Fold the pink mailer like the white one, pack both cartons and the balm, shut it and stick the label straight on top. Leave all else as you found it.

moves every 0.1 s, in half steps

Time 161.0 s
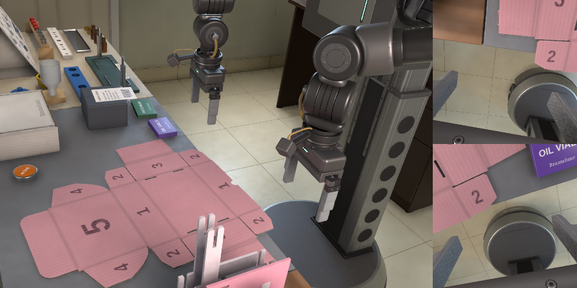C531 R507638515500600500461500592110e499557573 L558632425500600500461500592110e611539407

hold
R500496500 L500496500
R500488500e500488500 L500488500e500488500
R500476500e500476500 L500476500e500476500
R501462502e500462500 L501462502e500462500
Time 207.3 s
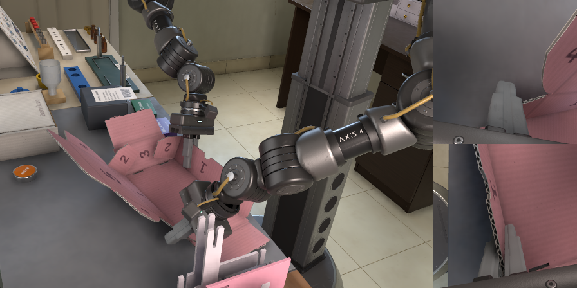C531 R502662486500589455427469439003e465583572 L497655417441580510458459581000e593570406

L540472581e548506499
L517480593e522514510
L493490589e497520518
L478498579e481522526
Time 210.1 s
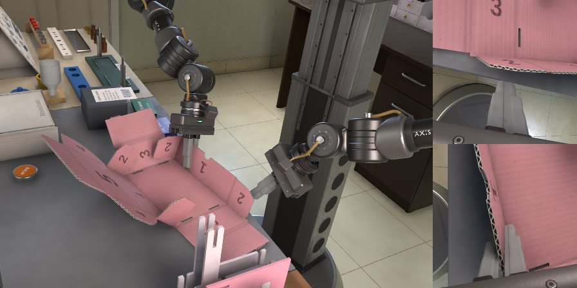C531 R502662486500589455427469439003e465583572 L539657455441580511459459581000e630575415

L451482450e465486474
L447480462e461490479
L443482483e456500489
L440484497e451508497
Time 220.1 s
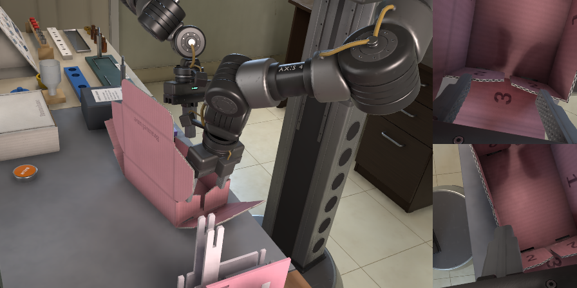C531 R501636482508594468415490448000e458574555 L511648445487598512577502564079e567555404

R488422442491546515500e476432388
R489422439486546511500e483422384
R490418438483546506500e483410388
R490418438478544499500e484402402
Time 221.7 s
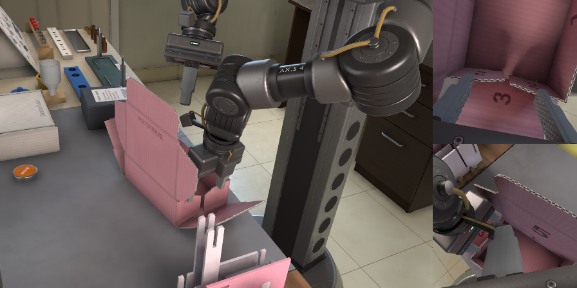C531 R497602454491579440401495509000e448542526 L511648445487598513577502564075e567555404

R421502436
R411504428500498500500e482486520
R409512424e487486510
R412522425e496492500
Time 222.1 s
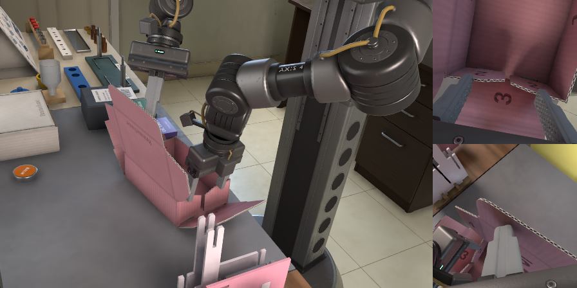C531 R479603440491579440400495508000e444540530 L511648445487598512577503564076e567555404

R415538430e506506494
R419550432e514512484
R425564438e522520479
R431574444e532526471
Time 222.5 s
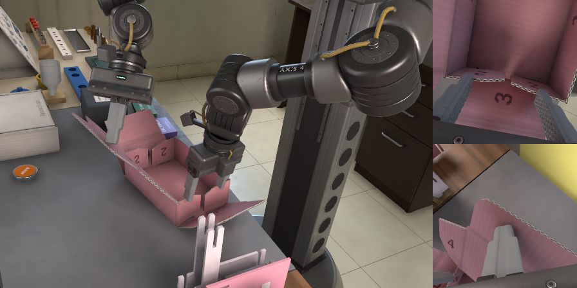C531 R464614427491579440400495508000e447542527 L511648445486598512577503564076e567556404

R439584450e540532466
R448594457e550538460
R462580469e546532465
R481546484
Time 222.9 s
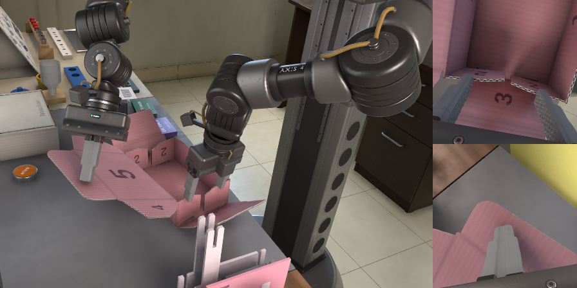C531 R455629420491579440400495508000e455548520 L511648445486598512577503564076e567556404

R502494503
R525446522
R544416537
R556410545
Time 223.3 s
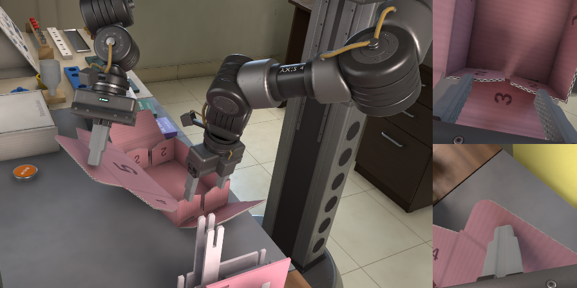C531 R460619424491579439400495508000e451546524 L511648445486598512577503564075e567556404

R564418550e462468533
R568426554e471472525
R561450566501506497500e476486529
R543480582500516493500e479510543
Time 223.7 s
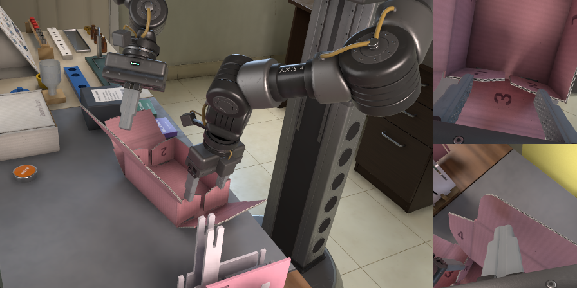C531 R472606436490579439401495510000e445541530 L511648445487598512577503564075e567556404

R524508600500524488500e479526562
R512520612500528488500e479534576
R509526621500528488500e481532584
R502526623500530488500e482530589
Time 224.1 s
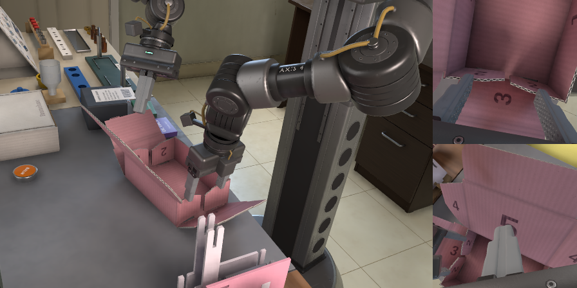C531 R475609457485579441404503528000e441547543 L511648445487598512577502564075e567556404

R497528621499530487500e486528595
R491530620499530487500e488528603
R482536612498528489500e493526612
R468542601498526489500
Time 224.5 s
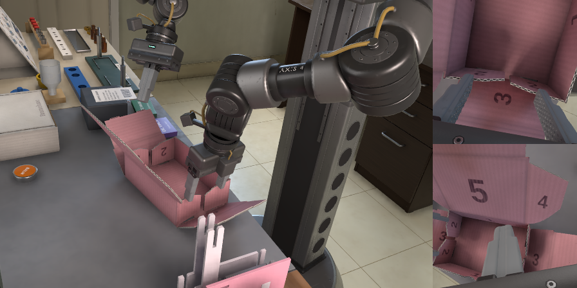C531 R472615480480580443412511546000e438552563 L511648445487598512577502564075e567556404

R456552593499524491500
R447558586499524491500
R443564584499524491500e517510616
R441566580498524489500e518502602
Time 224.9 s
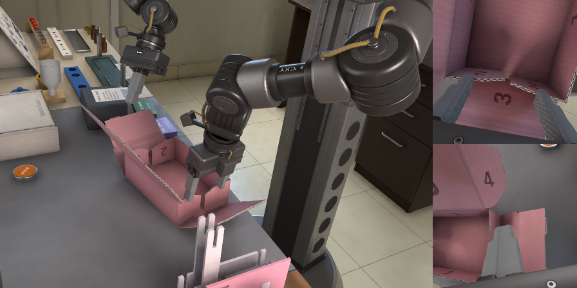C531 R463627496477581447421516559000e441555586 L511648445487598512577502564075e567556404

R441570576498520492500e519500585
R442576566499516494500
R454562547499510498500
R474536523
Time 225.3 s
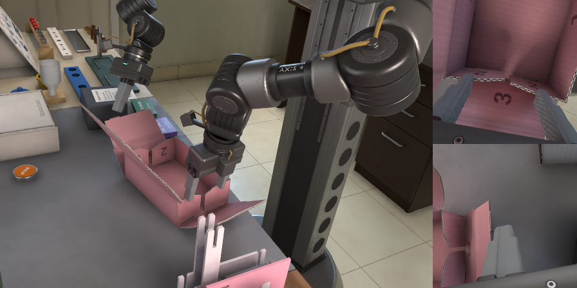C531 R453639507475582448428519566000e444556599 L511648445487598512577502564075e567556404

hold
hold
hold
hold
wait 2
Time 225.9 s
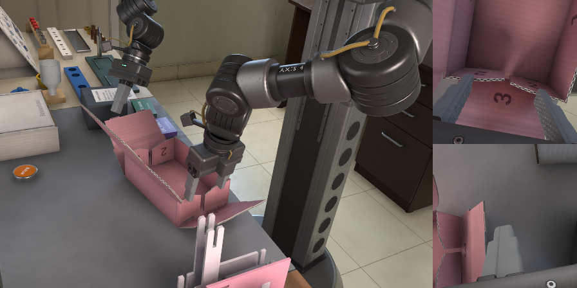C531 R452640508474582448428519567000e445556600 L511648445487598512577502564075e567556404

R501498497
hold
hold
hold
R502534496
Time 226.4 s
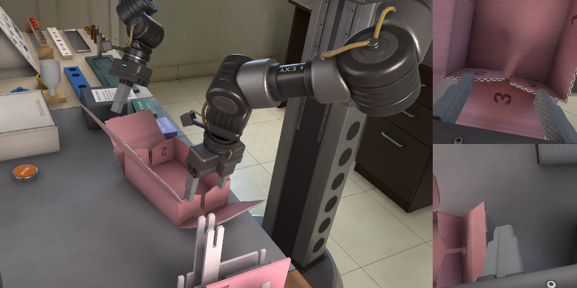C531 R452640508474582448428519567000e444556600 L511648445487598512577502564075e567556404

R509564492
R515566486
R520534479
R525490468499498498500e499508475
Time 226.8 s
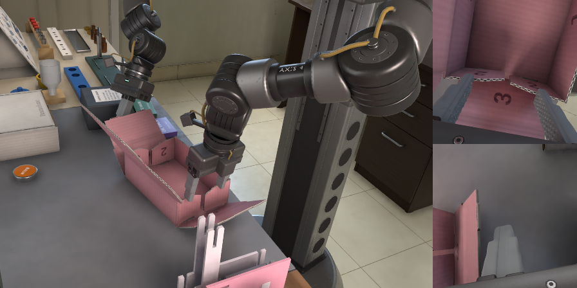C531 R455650505474582448428519567000e448563596 L511648445487598512577502564075e567556404

R533460461498498497500e490496476
R537442454496496498500e487492471
R539446453496498498510
R538456451498498497509
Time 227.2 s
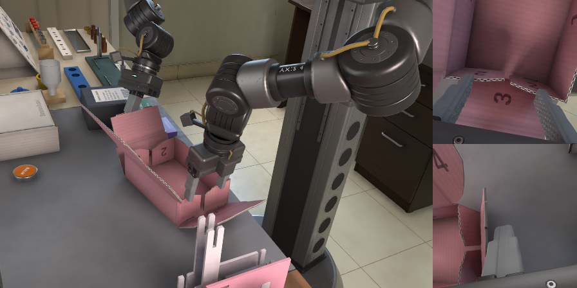C531 R461641498476581446427522565000e446562591 L511648445487598512577502564075e567556404

R536466452498498497522
R535476453
R534484456496496498532
R528494457492494495500
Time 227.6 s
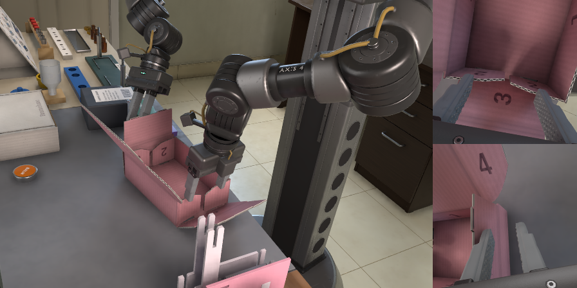C531 R468636489478581445427524563035e447565584 L511648445487598512577502564075e567556404

R524506462489490490523
R520520464487488489500e507508489
R520532467485488488523
R514544473487490489500
